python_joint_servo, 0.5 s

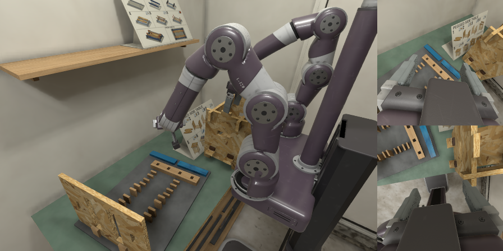R joints -14 -17 11 133 -3 44 16, 300 -141 1282, 17 0 -99, 0 -100 0, 94. L joints 14 4 24 124 -79 -46 33, 459 128 1256, 60 -57 -56, -69 -72 -1, 94. Torso joints 899. Base. Camera -36 640 1678, 52 -68 -52, -80 -60 0
right.servo_j([-0.239, -0.302, 0.190, 2.315, -0.061, 0.776, 0.281])
right.gripper.move(0.094)
left.servo_j([0.248, 0.069, 0.417, 2.172, -1.383, -0.794, 0.569])
left.gripper.move(0.094)
torso.move(0.899)
base.move(0.000, 0.000, 0.000)

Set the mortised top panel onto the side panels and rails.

left.servo_j([0.212, 0.065, 0.774, 2.129, -0.483, -0.941, 0.058])
